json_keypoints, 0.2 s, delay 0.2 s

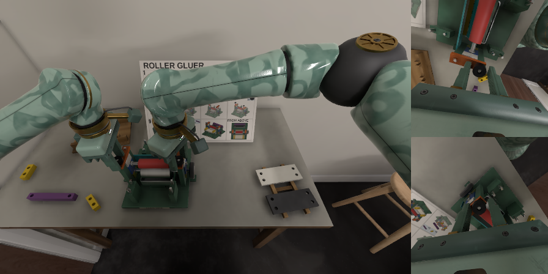R 421 71 152, 0 0 -100, -86 51 0, 35. L 422 234 153, 0 0 -100, -99 -11 0, 35. Base. Head 0 49. Camera 167 0 535, 66 0 -75, 0 -100 0
{"right": {"points": [421.2, 71.0, 272.3, 445.0, 57.0, 152.4, 397.6, 84.9, 152.3]}, "left": {"points": [422.4, 233.7, 272.9, 395.0, 231.1, 152.9, 449.7, 237.2, 152.9]}, "base": [0.0, 0.0, 0.000], "head": [-0.002, 0.849]}

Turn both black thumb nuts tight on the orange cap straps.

{"right": {"points": [422.4, 70.4, 271.6, 448.4, 79.3, 151.6, 395.9, 62.7, 151.6]}, "left": {"points": [422.6, 234.7, 273.1, 406.0, 212.3, 153.2, 438.3, 256.9, 153.0]}}
